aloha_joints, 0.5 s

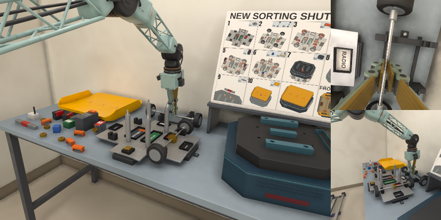R joints 0 70 50 0 53 90, 1126 -2 59, 12 0 -99, 99 0 12, 8. Torso joints 167. Base. Camera 52 -495 510, 84 42 -34, 46 -89 3
[0.002, 1.224, 0.874, -0.002, 0.926, 1.572, 0.05, 0.167, 0.000, 0.000, 0.000]

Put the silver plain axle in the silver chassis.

[-0.014, 1.080, 0.991, -0.007, 0.968, 1.340, 0.00, 0.168, 0.000, 0.000, 0.000]
